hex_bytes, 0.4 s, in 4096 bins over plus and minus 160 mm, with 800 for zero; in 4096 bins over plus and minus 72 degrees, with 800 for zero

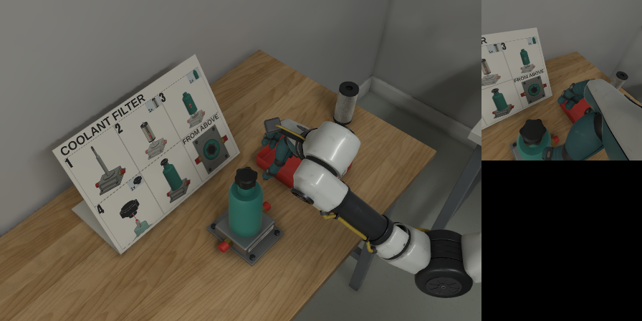R 59 812 664, -46 89 4, 9 0 100, 69, tips 15 5 124, 24 89 126, 6 89 125, -10 40 66, -22 39 60. Base. Camera 1945, 0 78 63, 100 0 0

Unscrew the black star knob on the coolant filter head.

8D87A89A18165DB7B3476800800800800800800800800800800800800800800800800800800
